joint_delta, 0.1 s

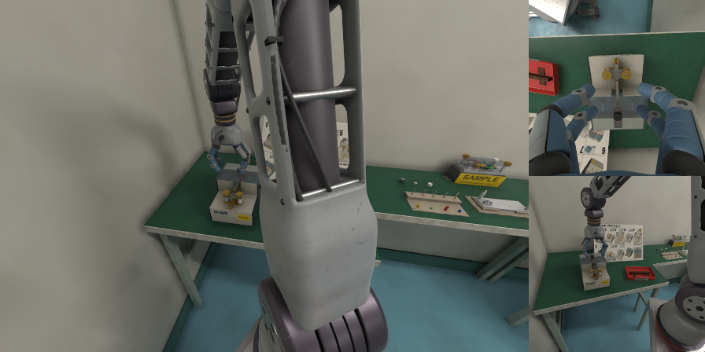R joints 29 17 113 0 51 -58, 702 -229 1020, 0 0 -100, 87 49 0, 60, tips 18 -38 147, 18 38 147, -18 38 146, -18 -38 147. Torso joints 403. Base. Head -50 37. Camera 270 123 1388, 51 -62 -60, -77 -64 0

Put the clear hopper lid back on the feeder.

done
